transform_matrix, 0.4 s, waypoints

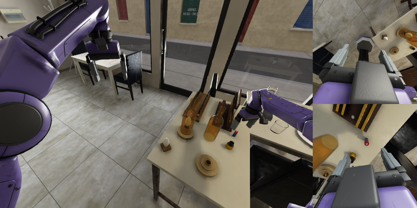R 515 -590 113, -1 1 -100, 0 -100 -1, 94. L 579 90 456, 0 0 -100, 0 -100 0, 94. Base. Camera 136 -14 656, 77 -12 -62, -16 -99 0
right matrix: 1.000 0.000 -0.014 0.515 0.000 -1.000 0.006 -0.590 -0.014 -0.006 -1.000 0.113; gripper: 0.094
left matrix: 1.000 -0.002 0.002 0.579 -0.002 -1.000 0.001 0.090 0.002 -0.001 -1.000 0.456; gripper: 0.094
base: 0.000 0.000 0.000

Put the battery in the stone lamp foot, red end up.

right matrix: 1.000 -0.001 0.000 0.527 -0.001 -1.000 0.000 -0.599 0.000 0.000 -1.000 0.053
left matrix: 1.000 -0.001 0.002 0.578 -0.001 -1.000 0.000 0.090 0.002 0.000 -1.000 0.456
base: 0.000 0.000 0.001
